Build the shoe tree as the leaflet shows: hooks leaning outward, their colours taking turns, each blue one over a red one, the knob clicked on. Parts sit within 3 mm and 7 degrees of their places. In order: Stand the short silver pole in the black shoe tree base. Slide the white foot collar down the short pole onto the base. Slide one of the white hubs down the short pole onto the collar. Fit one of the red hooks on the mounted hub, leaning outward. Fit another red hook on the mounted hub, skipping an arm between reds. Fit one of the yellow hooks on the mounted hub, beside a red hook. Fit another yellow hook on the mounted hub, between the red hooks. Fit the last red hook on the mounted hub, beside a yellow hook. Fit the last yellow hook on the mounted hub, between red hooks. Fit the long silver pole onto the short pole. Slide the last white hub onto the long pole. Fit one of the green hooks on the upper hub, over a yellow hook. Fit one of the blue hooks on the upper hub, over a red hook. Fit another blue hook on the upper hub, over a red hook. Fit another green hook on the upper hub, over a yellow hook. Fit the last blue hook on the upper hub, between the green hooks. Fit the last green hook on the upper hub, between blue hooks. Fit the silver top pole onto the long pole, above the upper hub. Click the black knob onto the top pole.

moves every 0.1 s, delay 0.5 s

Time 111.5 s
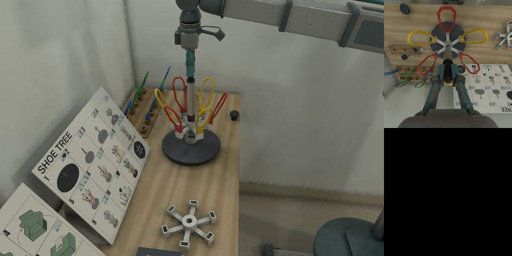C535 R499606478501600500490500400015e523552472

hold
hold
hold
hold
hold
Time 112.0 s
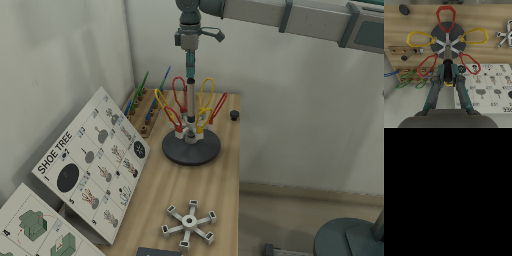C535 R499606478500600500489500401015e523552472

R500499500
R500495500
R500488500
R500477500
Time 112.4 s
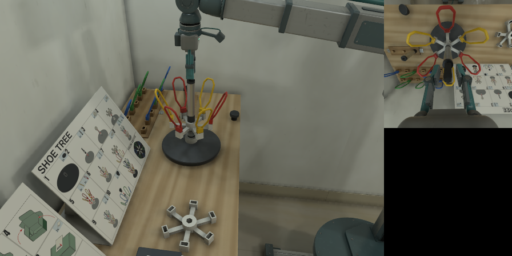C535 R499606478500600500489500401036e523552472

R500468500
R500465497
R501469491
R502480475
R503491458500500500526
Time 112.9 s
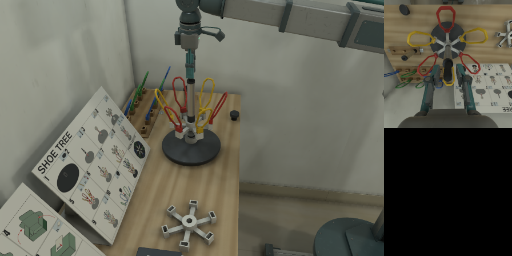C535 R499604478500600500489500401036e523549472

R504504441500501500500
R504514430
R504524426500502500500
R503531426
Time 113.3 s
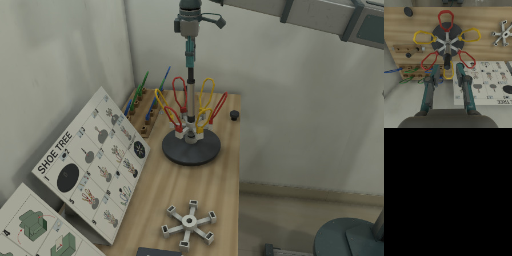C535 R499593475500600500489500401036e523540470

R502539429499502500500
R501546432499502500500
R500553437499502500500
R499559441500502500500
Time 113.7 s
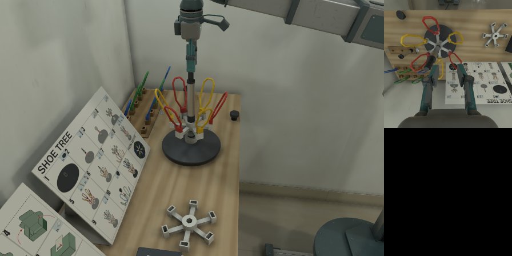C535 R500596454500600500488500401059e525543451

R497563445500502500500
R497565447500502500500
R496566450499502501500
R497566451499502501500
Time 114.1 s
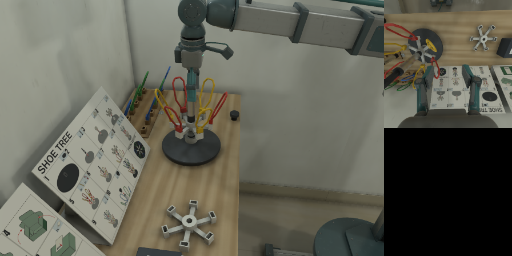C535 R501608434501600500486500401062e525555432

R497566451
R496566451
R496565451500501500500
R496563453
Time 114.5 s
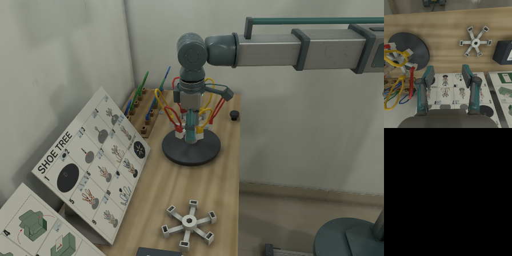C535 R500628416501600501484501401062e524574416

R498558459
R498550468
R499537480
R499523490
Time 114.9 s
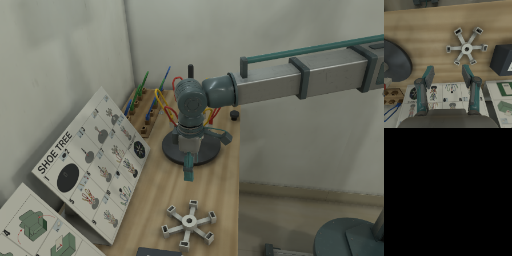C535 R499650400500600500483500402062e523592403

R500512497
hold
hold
hold
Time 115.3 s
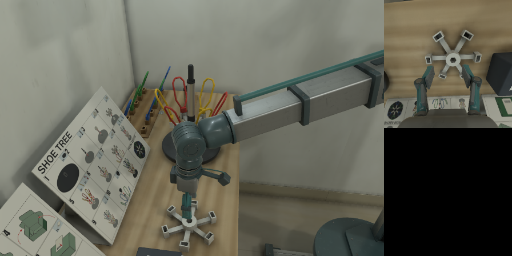C535 R498669387500600501482501402062e521608392

R500503500
R500507500
R500512500
R500515500
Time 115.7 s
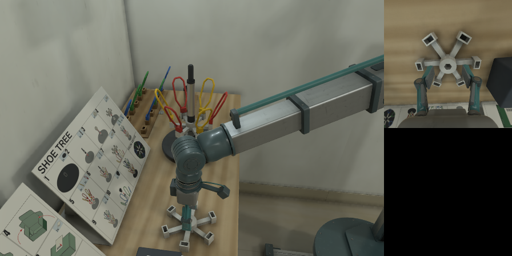C535 R498673385500600500482500402062e521610392

R500514500
R500511500
hold
hold
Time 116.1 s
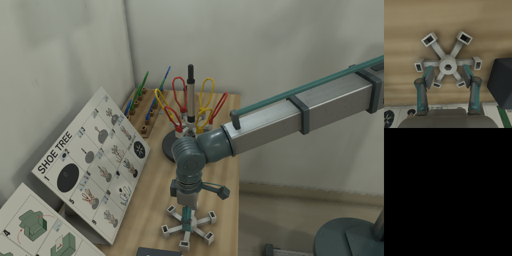C535 R498676385500600500482500402062e521612392

hold
R500500500500500500460
R500500500500500500460
R500500500500500500460
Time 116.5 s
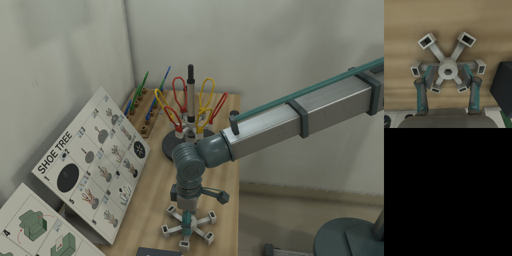C535 R498679385500600500482500402062e521615392

hold
R500500500500500500460
R500500500500500500460
R500500500500500500490
R500500500500500500490
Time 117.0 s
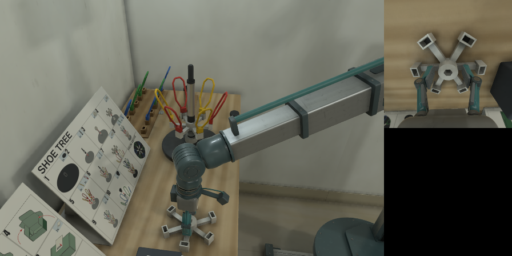C535 R498679385500600500482500402054e521616392

R500500500500500500490
hold
hold
hold
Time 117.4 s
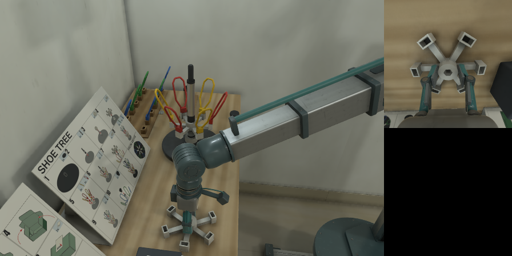C535 R498679385500600500482500402044e521615392

hold
R500497500
R500492500
R500479502
R500465504500501500500
R500449513500503500500
R499440521500504500500
R499436531500505500500
R499437537500506500500
R499437543500507500500
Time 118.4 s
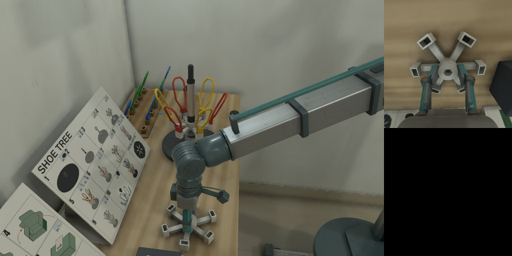C535 R498675386500600500482500402044e521611392

R498437546500508500500
R498436548500509500500
R498436549500509500500
R499436549501509499500
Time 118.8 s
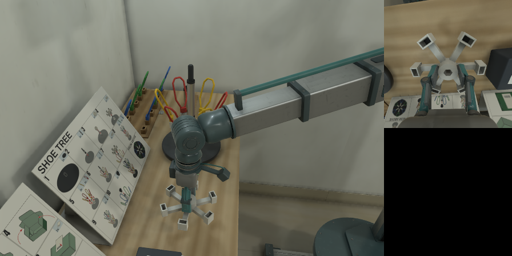C535 R497656393500600500478500403044e521593400

R499436550501509499500
R499438552501510500500
R499440554500510500500
R500443557500510500500
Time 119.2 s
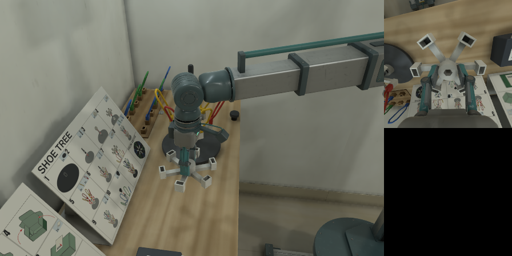C535 R497635408500600499469499405044e522575413

R500446560500509500500
R501451563501508500500
R502457567501508500500
R503466570501507500500
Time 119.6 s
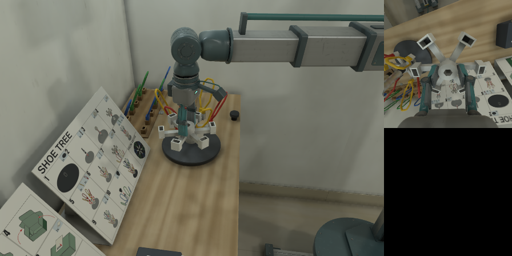C535 R496612426500600500457500410044e521557428

R504474572500507500500
R505484570500506500500
R505493565500505500500
R504501549
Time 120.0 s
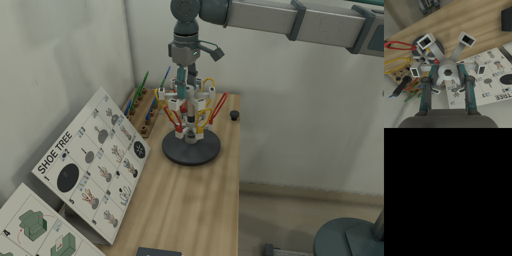C535 R497597444500600500450500414044e521543445

R502506531501502500500
R501508515
R500508506
hold
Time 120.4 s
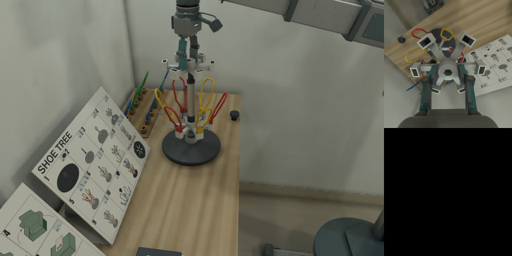C535 R498589470500600499443499418044e522537465

R500503500
hold
hold
hold
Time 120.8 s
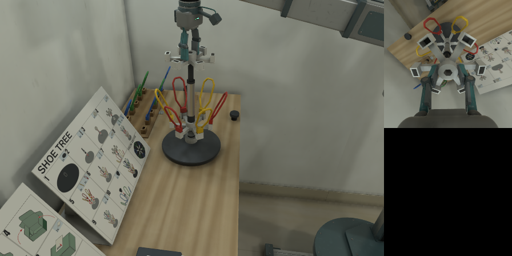C535 R499590478500600500441500419044e523539472

R501501500
R501503500
R501505500
R501507500
